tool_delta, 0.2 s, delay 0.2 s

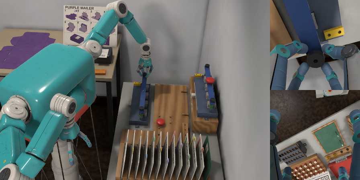R -237 986 891, 0 100 0, 98 0 20, 126, tips 0 -73 123, 72 0 123, 0 72 123, -72 0 123. L 74 1275 1775, 0 100 1, -92 0 -40, 34, tips 0 24 123, 24 0 123, 0 -24 123, -24 0 123. Base. Camera 1388, 1 62 78, 100 -1 0

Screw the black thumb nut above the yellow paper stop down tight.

R500500500 L500500500500501397501t500500500i501500500r501500500 B500500500
